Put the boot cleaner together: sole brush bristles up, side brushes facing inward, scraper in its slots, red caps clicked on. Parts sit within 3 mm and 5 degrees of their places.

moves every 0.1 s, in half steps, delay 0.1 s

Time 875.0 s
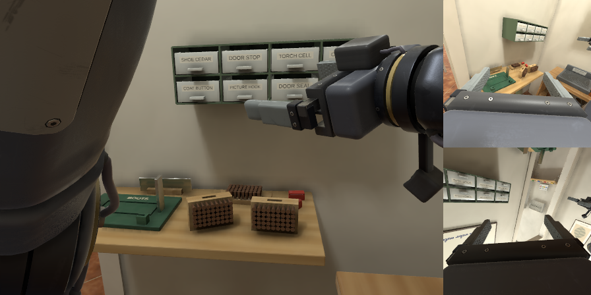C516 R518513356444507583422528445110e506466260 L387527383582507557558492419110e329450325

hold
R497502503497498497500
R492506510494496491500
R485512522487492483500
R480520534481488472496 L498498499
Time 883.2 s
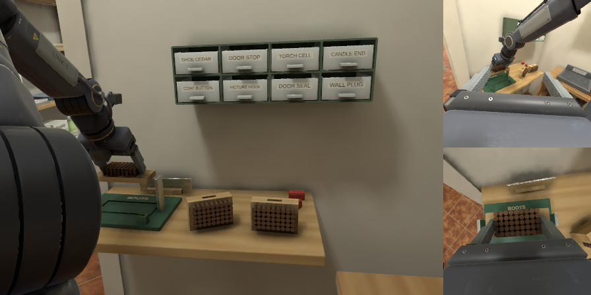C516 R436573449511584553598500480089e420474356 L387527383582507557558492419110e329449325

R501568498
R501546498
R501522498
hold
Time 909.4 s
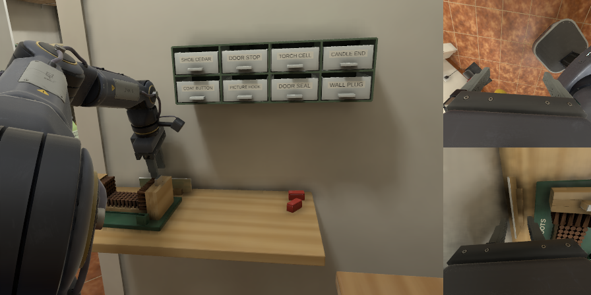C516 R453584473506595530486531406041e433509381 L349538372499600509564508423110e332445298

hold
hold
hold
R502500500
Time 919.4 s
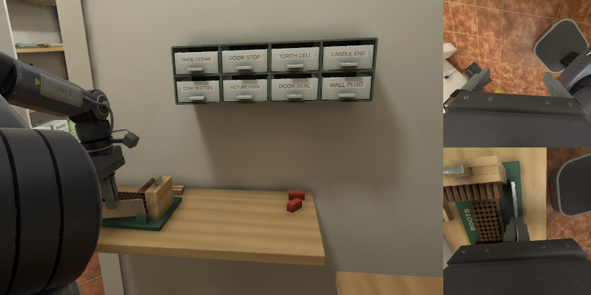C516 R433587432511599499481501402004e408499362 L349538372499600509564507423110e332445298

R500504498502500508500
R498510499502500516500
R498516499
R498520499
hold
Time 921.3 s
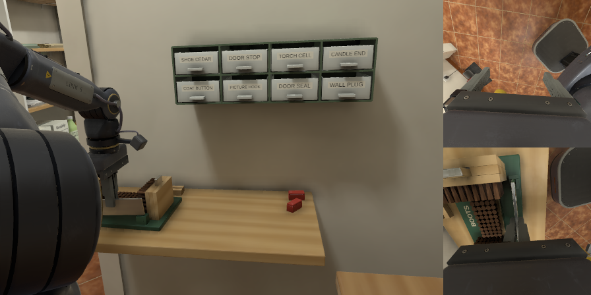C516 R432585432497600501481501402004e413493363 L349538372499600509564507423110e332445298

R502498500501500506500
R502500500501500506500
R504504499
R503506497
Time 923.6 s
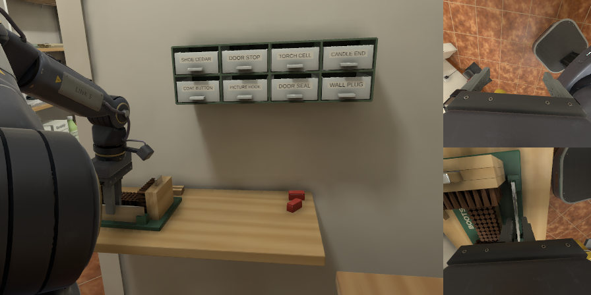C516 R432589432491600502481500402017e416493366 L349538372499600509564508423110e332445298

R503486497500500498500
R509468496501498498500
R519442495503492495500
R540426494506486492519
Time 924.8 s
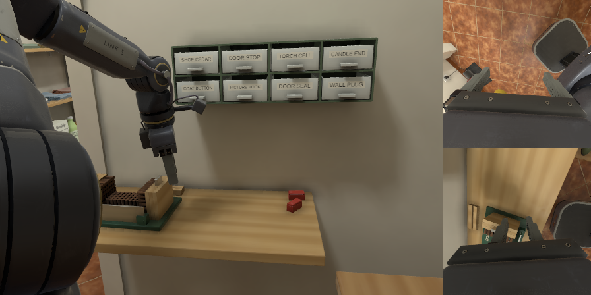C516 R475570432513597519525515404036e429477365 L349538372499600509564507423110e332445299

R617538524507464471500
R619536523507466471500
R616534520508468473500
R620532519506468474500
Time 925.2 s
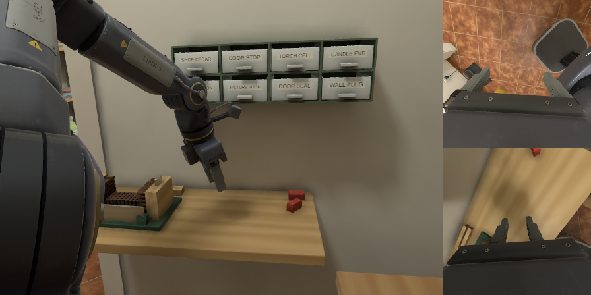C516 R499579437526592528550512414036e443481372 L349538372499600509564508423110e332445298

R622530517504470474500
R617526514504476474500e583526524
R604520511503480479500e577524518
R587516509502486485500e569522513
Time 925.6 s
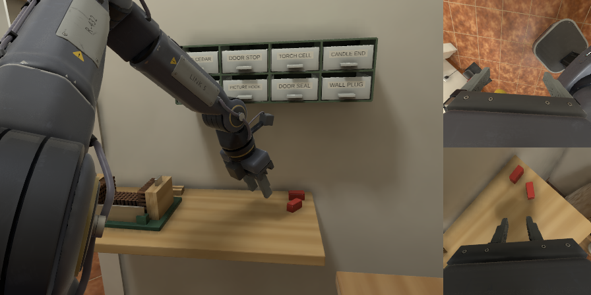C516 R524585440536586536567503426036e461485377 L349538372499600509564508423110e332445298

R561510505e551516508
R535506501501498498500e528514505
Re511506501
R501498498
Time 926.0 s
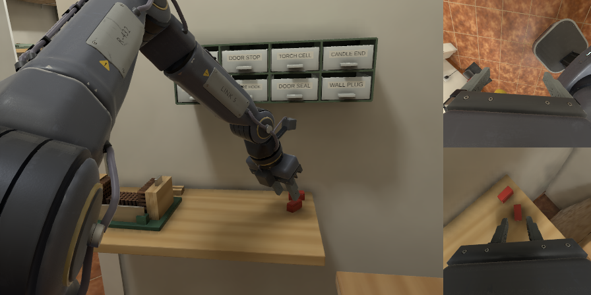C516 R535587441538584539571500430036e468487378 L349538372498600509564508423110e332445298

hold
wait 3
R498498499
hold
hold
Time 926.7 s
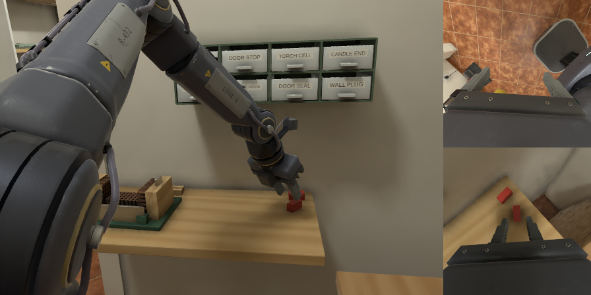C516 R535587441538584539571500430036e468487378 L349538372498600509564508423110e332445298

hold
R502508501
R508518506
R516532515
R521540517
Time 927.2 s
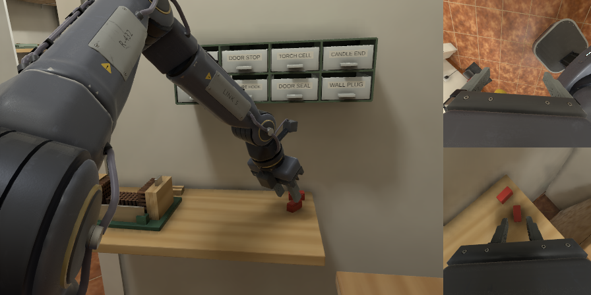C516 R536590443538584539571500430036e470491380 L349538372499600509564508423110e332445298

R517538516
R511524510
R505510505
hold
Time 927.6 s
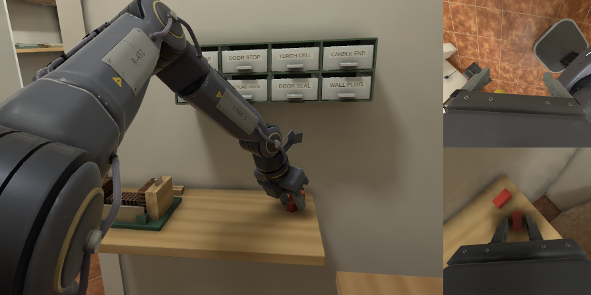C516 R539597446538584539571500430036e472497382 L349538372498600509564508423110e332445298

hold
R500498498500500500464
hold
hold
hold
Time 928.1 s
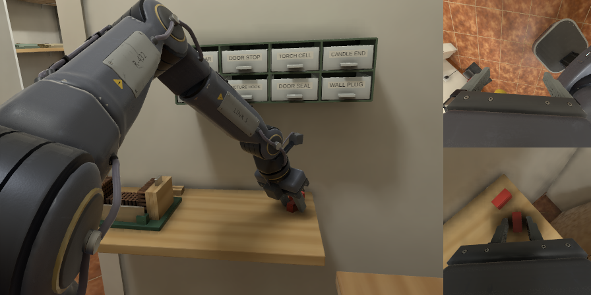C516 R539597446538584539571500430024e472497382 L349538372498600509564508423110e332445298

hold
hold
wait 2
R497486497
R489474497
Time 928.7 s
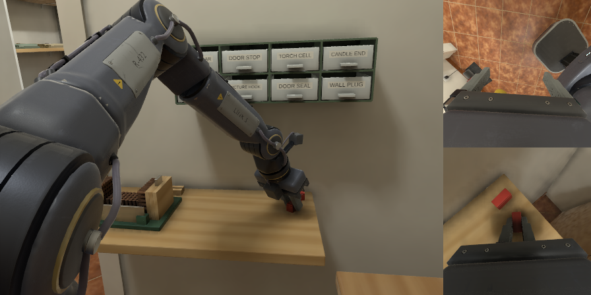C516 R539596446538584539571500430017e472497382 L349538372498600509564508423110e332445298

R465464499500494500500
R435462498500488500500
R409458498500484500500
R388458497500480500500
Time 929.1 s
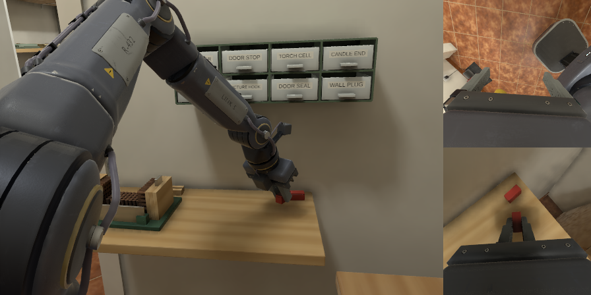C516 R527588446535584542576500435017e466487378 L349538372498600509564508423110e332445298

R382460497500474500500
R379460496500472500500
R379460496498472500500
R375460497498470500500
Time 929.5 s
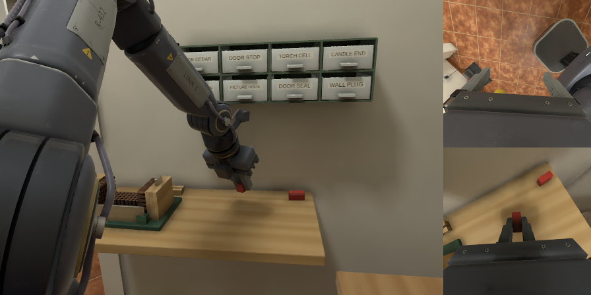C516 R502580445527584547587500450017e456475371 L349538372498600509564508423110e332445298

R375458497500470500500
R379460496500472500500e447466462
R377460496500474500500e441472463
R384464496500476500500e444478465
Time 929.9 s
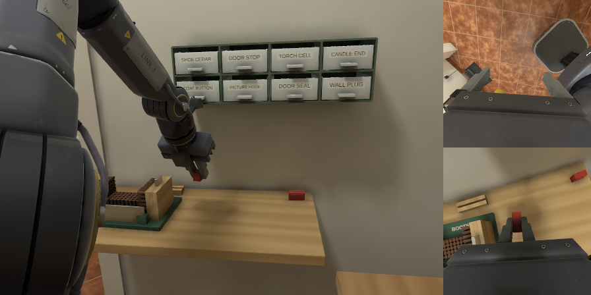C516 R480573445518584551594500467017e448469365 L349538372498600509564508423110e332445298

R396470497500480502500e448486468
R416482494500486502500e455496476
R448498497500492500500e473502490
R475510498500496500500e490506502
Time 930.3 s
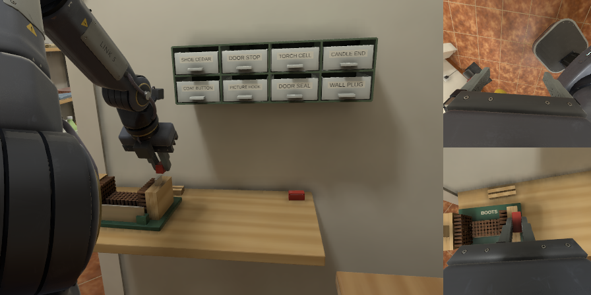C516 R459568444511584553598500479017e437466358 L349538372499600509564507423110e332445299

R492512500
hold
R501498498
hold
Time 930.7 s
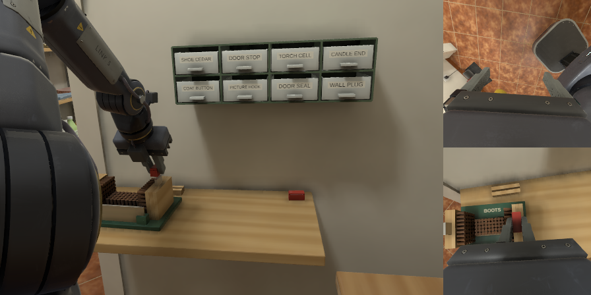C516 R457570445511584553598500480017e436467358 L349538372499600509564508423110e332445299

hold
hold
hold
R504500499
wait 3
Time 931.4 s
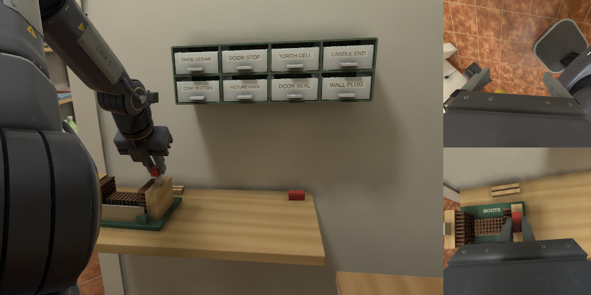C516 R458570445511584553598500480017e436467359 L349538372499600509564508423110e332445299

R500500498
R501504496500498500500
R501508496
R501510498
R502512500
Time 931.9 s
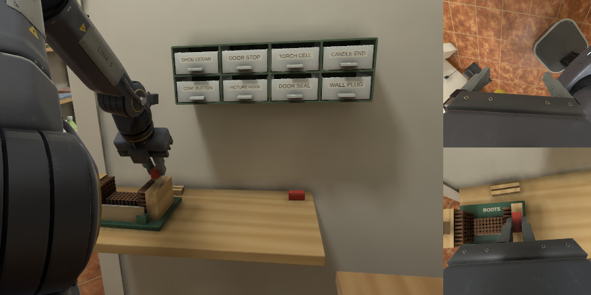C516 R457571444510584553598500481017e437467359 L349538372499600509564508423110e332445299

R502514500
R501510498
hold
R501500498
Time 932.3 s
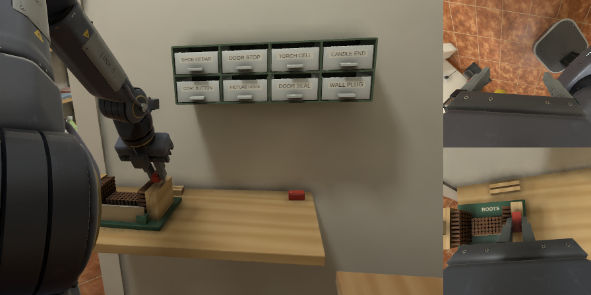C516 R458574444510584553598500481017e438468361 L349538372499600509564508423110e332445299

hold
hold
R501508498
R501516498
R501522498
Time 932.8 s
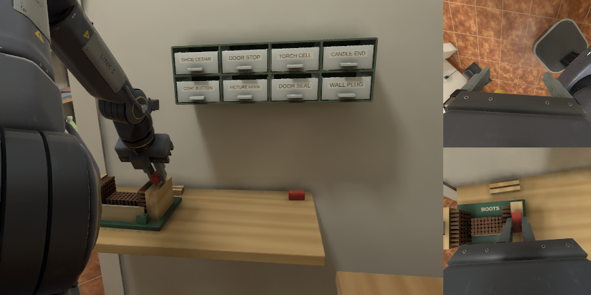C516 R458575444510584553598500481017e438469362 L349538372499600509564508423110e332445299

R501520498
R501522498
R501526498
R501528496
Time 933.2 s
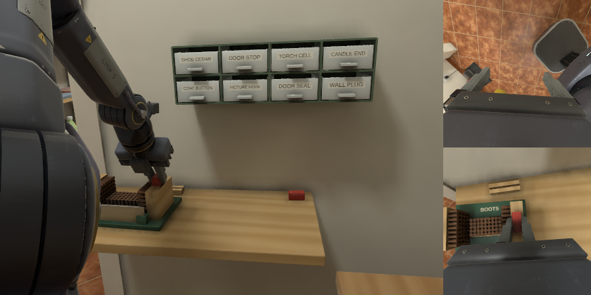C516 R458576445510583555598500481017e439469362 L349538371499600509564508423110e332445299

R501526498
hold
hold
R501516498
R501506498
